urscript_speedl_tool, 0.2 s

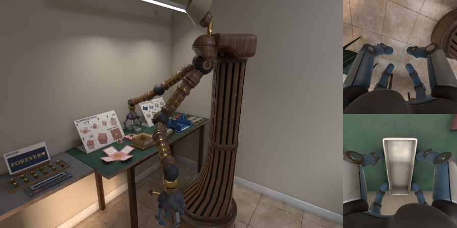R -423 795 2041, 1 100 0, -99 0 -13, 124, tips 0 -72 179, 71 0 179, 0 71 179, -71 0 179. L -2 829 813, 0 100 0, -45 0 90, 59, tips 0 40 179, 39 0 179, 0 -39 179, -39 0 179. Base. Camera 826, 0 30 95, 100 0 0

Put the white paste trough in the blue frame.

speedl(in_tool([0.002, 0.001, 0.003, 0.00, 0.00, 0.00]), a=5) # right
rq_move(94) # right
set_thumb([0.000, 0.000, 0.000]) # right
set_index([0.000, 0.000, 0.000]) # right
set_middle([0.000, 0.000, 0.000]) # right
set_ring([0.000, 0.000, 0.000]) # right
speedl(in_tool([0.000, 0.000, 0.000, 0.00, 0.00, 0.00]), a=5) # left
rq_move(178) # left
set_thumb([0.000, 0.000, 0.000]) # left
set_index([0.000, 0.000, 0.000]) # left
set_middle([0.000, 0.000, 0.000]) # left
set_ring([0.000, 0.000, 0.000]) # left
set_base([0.000, 0.000, 0.00])
